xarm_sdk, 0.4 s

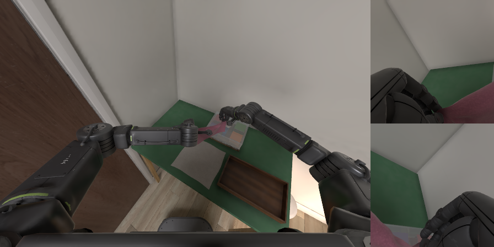R 606 -213 210, 16 3 -99, 91 37 16, 0, tips 14 36 102, 19 48 106, 4 46 105, -10 40 102, -24 74 92. L 532 -44 210, 25 -21 -94, -96 -21 -20, 0, tips 14 -39 102, 17 -49 106, 4 -46 105, -11 -41 102, -23 -42 92. Base. Head 0 49. Camera 133 -3 719, 66 0 -75, 0 -100 0
right.set_servo_cartesian([605.8, -212.7, 210.0, 170.9, 2.0, 112.0])
right.set_gripper_position(0)
right.move_thumb(14.5, 35.6, 102.3)
right.move_index(19.0, 47.8, 106.0)
right.move_middle(3.5, 46.2, 105.3)
right.move_ring(-10.4, 40.3, 102.4)
right.move_little(-23.7, 74.4, 92.0)
left.set_servo_cartesian([532.3, -44.4, 209.9, -167.8, -14.9, -80.9])
left.set_gripper_position(0)
left.move_thumb(14.4, -38.6, 102.0)
left.move_index(17.4, -48.8, 105.7)
left.move_middle(4.1, -45.7, 105.0)
left.move_ring(-10.6, -40.7, 102.2)
left.move_little(-23.0, -42.0, 91.7)
base.move(0.0, 0.0, 0.0)
head.move(-0.1, 48.7)

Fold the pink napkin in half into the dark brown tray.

right.set_servo_cartesian([606.1, -211.9, 210.1, 171.0, 2.1, 112.0])
right.set_gripper_position(2)
right.move_thumb(15.0, 50.0, 96.0)
right.move_index(16.8, 33.0, 99.8)
right.move_middle(3.6, 40.8, 102.8)
right.move_ring(-10.4, 40.7, 102.4)
right.move_little(-23.5, 74.9, 92.1)
left.set_servo_cartesian([532.4, -43.6, 209.9, -167.9, -14.9, -80.9])
left.move_thumb(14.9, -52.1, 95.8)
left.move_index(17.2, -35.9, 100.5)
left.move_middle(4.0, -40.3, 102.5)
left.move_little(-22.9, -42.0, 91.8)
base.move(-24.8, 23.8, -14.1)
